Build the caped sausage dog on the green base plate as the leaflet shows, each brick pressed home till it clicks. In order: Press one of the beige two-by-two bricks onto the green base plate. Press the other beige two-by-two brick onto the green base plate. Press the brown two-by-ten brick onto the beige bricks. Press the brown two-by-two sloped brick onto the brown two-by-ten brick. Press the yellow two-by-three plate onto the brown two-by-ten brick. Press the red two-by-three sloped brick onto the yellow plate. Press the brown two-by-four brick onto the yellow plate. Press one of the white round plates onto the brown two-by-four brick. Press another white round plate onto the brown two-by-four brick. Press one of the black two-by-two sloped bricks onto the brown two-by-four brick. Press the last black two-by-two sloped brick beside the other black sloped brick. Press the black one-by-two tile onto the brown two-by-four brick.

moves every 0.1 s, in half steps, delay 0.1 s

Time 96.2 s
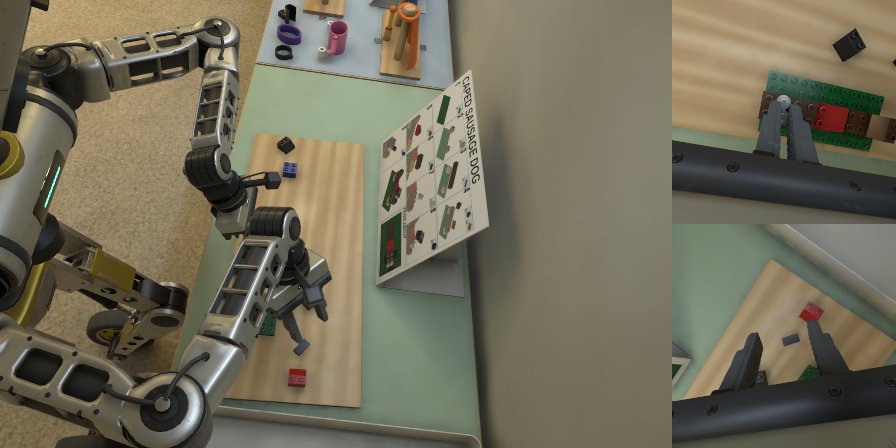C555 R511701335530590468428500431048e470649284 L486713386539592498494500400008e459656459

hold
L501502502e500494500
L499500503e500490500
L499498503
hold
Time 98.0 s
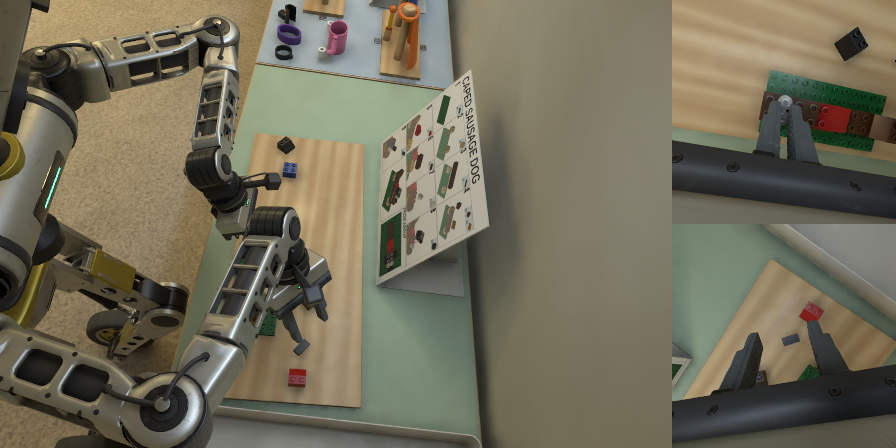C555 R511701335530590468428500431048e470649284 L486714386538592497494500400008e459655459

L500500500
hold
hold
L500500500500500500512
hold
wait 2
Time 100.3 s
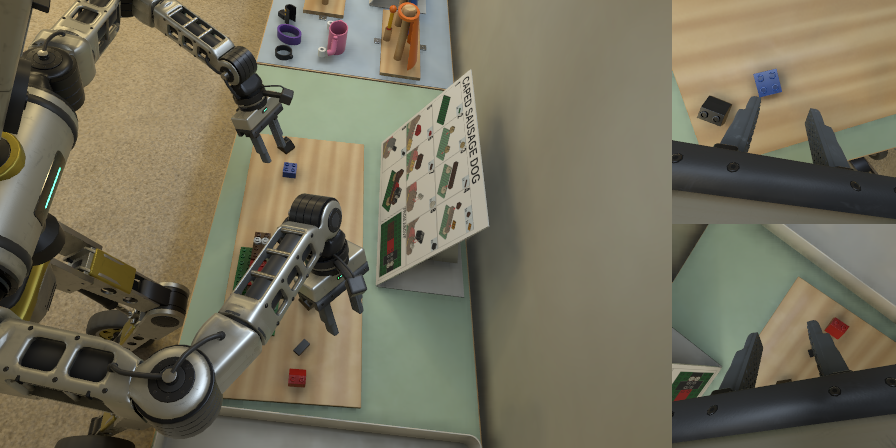C555 R525694336530590469428500430048e472646291 L488717449535591478449499414048e407653493

L505514593502520499500
L505514579502518499500
L502512558500514500500
L500506538500508500500
L501502518502504499500
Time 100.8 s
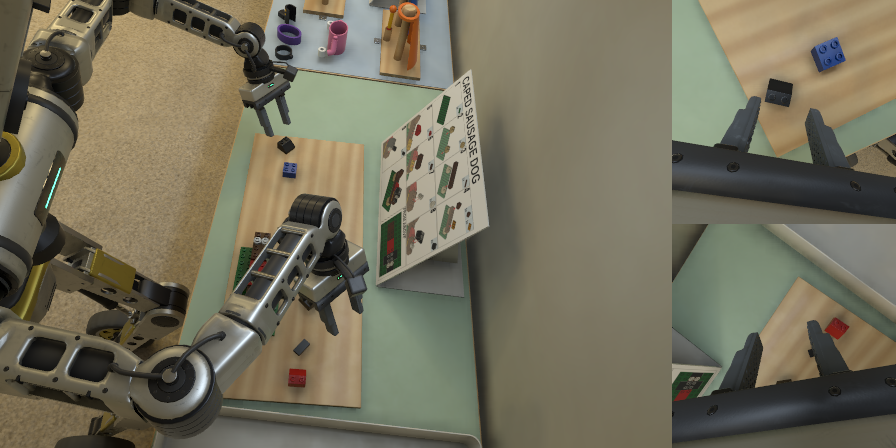C555 R525695336530590469428500430048e472646291 L489720470532591472436499423048e402653493

hold
hold
hold
hold
L504514495
L509528488500498500500
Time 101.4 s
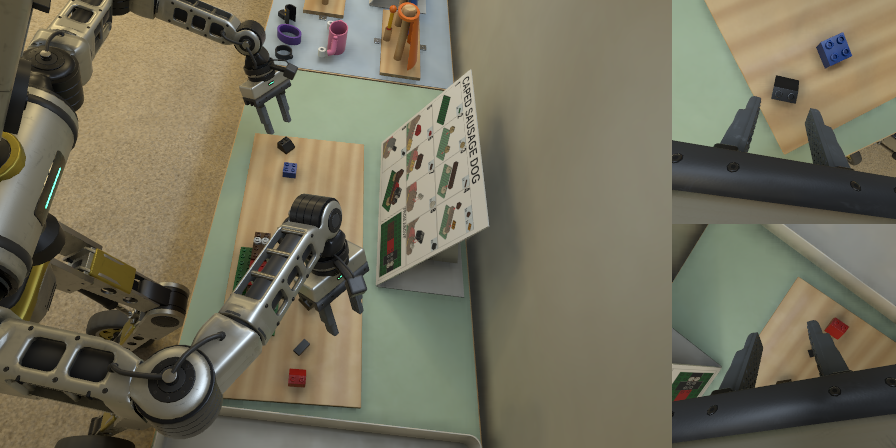C555 R525695336530590468428500430048e472646291 L489720472532591473435500424048e402653493

L511536487
L512532489
L510526492
L506518494
L503510496
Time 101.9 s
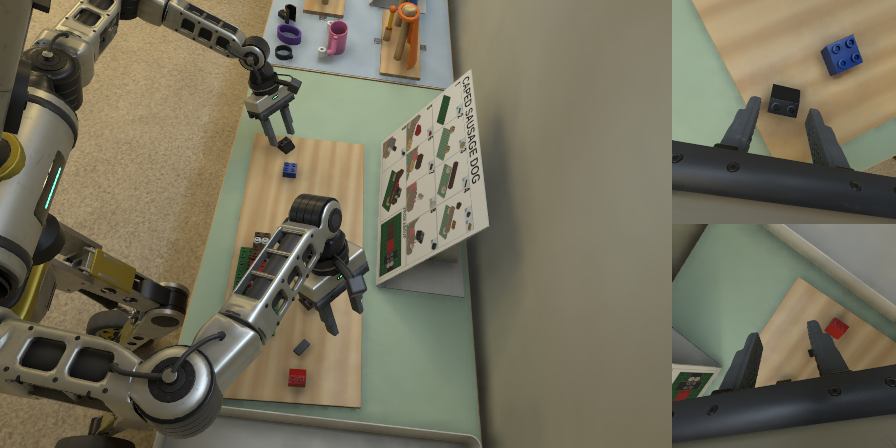C555 R525695336530590468428500430048e472646291 L492729469532591473436500423048e407655493

L502504499
hold
hold
L500500500500500500460
L500500500500500500460
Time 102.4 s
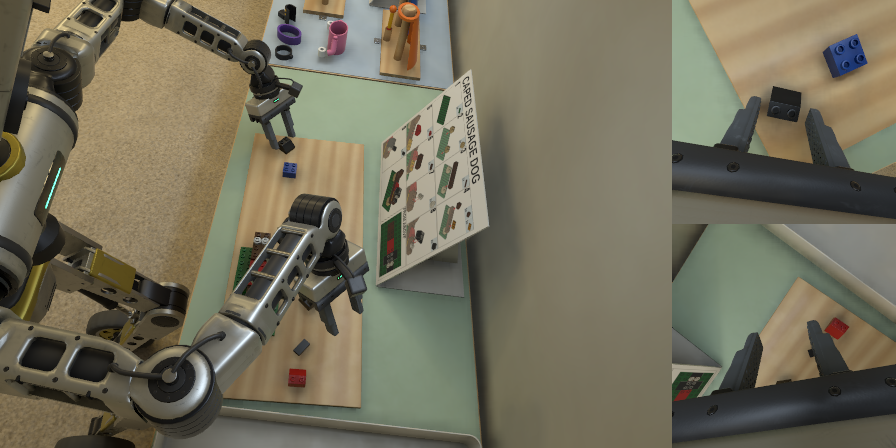C555 R525695336530590469428500430048e472646291 L493730469532591473436500423047e408655492

L500500500500500500466
hold
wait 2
L500478491500496500500
L499454478500490500500
L499450448500486500500
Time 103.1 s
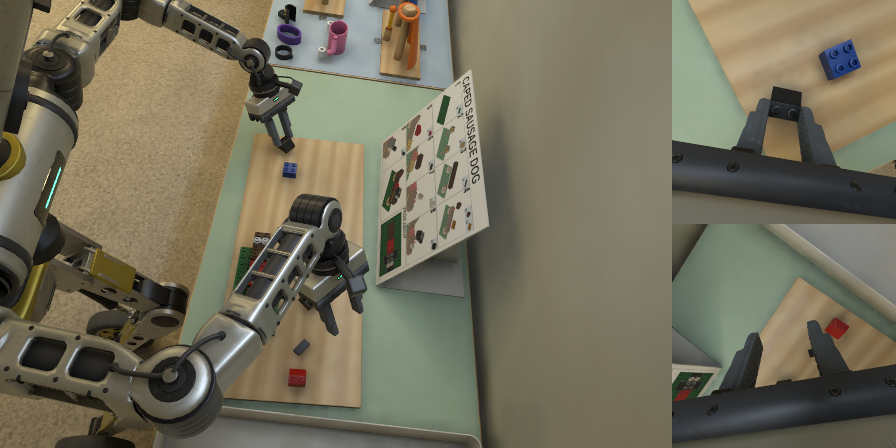C555 R525695336530590468428500430048e472646291 L493727467533591474438500422031e407655492

L497460420500482500500
L495470403500482500500
L496474397500482500500
L495478395498480501500
L494480396498480501500
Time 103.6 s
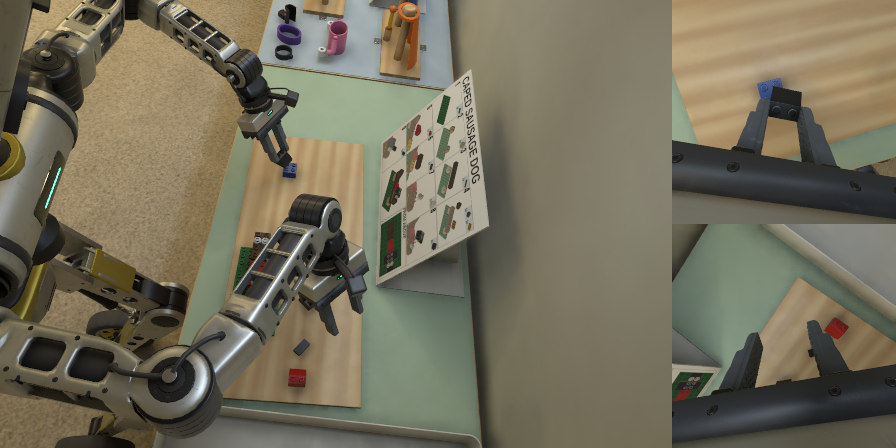C555 R525695336530590468428500430048e472646291 L491717443537591480451501413030e409654492

L494478396498480501500e567502481
L494478396498480501500e579502473
L495478398500480500500e587504464
L495480398500480500500e593506454
L494478396500480500500e601500438
